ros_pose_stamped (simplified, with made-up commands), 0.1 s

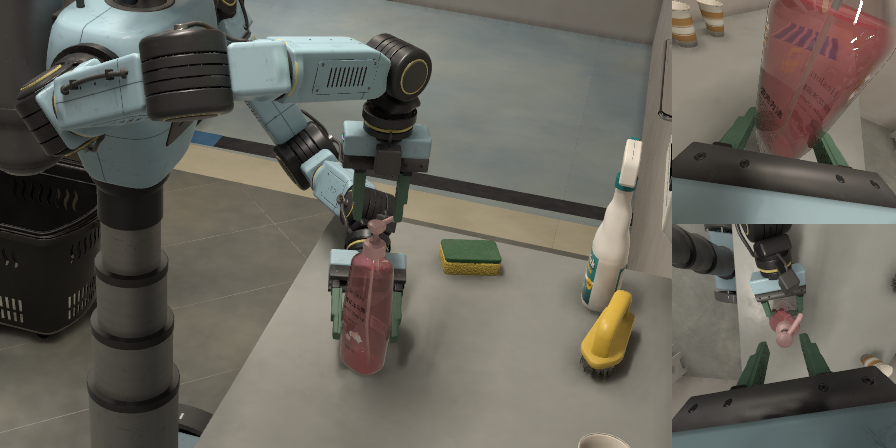R 439 -159 1158, -1 1 -100, 95 33 -1, 43. L 442 -169 965, 25 -86 -44, -96 -28 0, 71. Camera 689 -1436 1893, -20 84 -51, 96 28 8
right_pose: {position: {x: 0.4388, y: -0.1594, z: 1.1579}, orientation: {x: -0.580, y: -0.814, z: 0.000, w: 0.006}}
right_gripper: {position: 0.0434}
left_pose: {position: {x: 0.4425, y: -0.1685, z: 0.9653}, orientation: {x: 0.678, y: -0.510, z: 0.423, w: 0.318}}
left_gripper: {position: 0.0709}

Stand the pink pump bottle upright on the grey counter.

right_pose: {position: {x: 0.4388, y: -0.1593, z: 1.1459}, orientation: {x: -0.738, y: -0.674, z: 0.003, w: 0.008}}
left_pose: {position: {x: 0.4426, y: -0.1686, z: 0.9652}, orientation: {x: 0.678, y: -0.510, z: 0.423, w: 0.318}}
left_gripper: {position: 0.0610}
